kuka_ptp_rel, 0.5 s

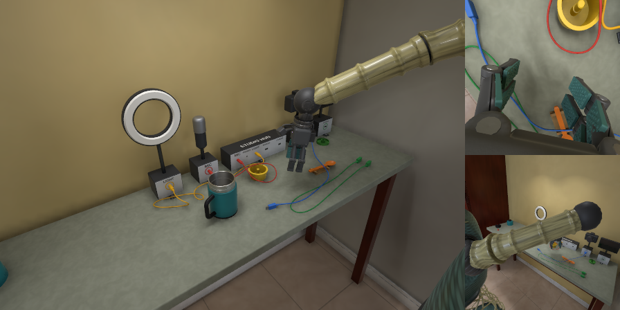R joints 126 43 39 106 -69 -56 -5, 749 -263 95, 8 7 -99, 77 -63 2, 76. Torso joints 641. Base. Camera 147 355 624, 74 -44 -51, -53 -85 -4

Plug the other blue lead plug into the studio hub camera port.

PTP_REL {A1 -1.88, A2 -8.11, A3 3.66, A4 5.91, A5 -1.16, A6 -1.02, A7 -7.07}
SET_torso({t1 1.1})
